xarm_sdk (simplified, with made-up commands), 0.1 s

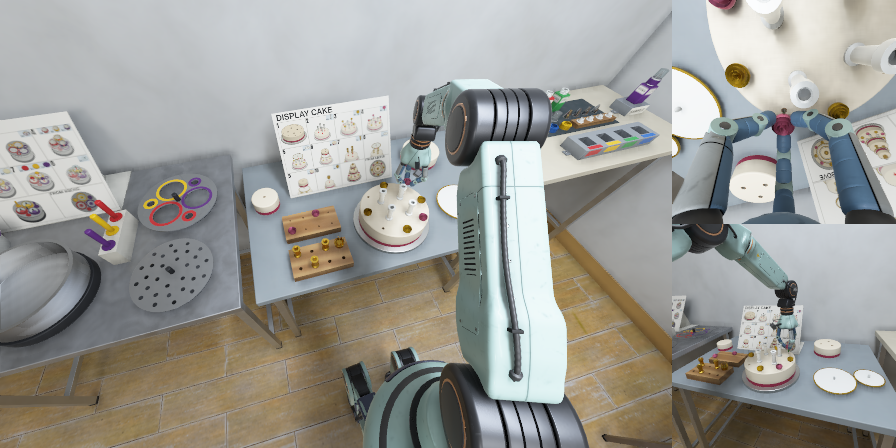R 570 -210 121, -1 1 -100, 81 59 0, 20, tips 0 -19 146, 15 8 146, -16 9 146. Base. Camera 43 191 746, 55 -15 -82, -27 -96 0
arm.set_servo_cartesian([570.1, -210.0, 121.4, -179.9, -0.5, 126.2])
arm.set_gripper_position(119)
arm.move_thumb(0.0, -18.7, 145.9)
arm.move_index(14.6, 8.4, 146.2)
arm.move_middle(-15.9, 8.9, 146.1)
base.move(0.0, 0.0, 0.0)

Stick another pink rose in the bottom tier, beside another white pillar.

arm.set_servo_cartesian([570.3, -209.6, 112.7, -179.9, -0.5, 126.2])
arm.set_gripper_position(31)
arm.move_thumb(0.0, -9.6, 142.2)
arm.move_index(1.6, 0.3, 139.3)
arm.move_middle(-3.1, 1.9, 139.2)
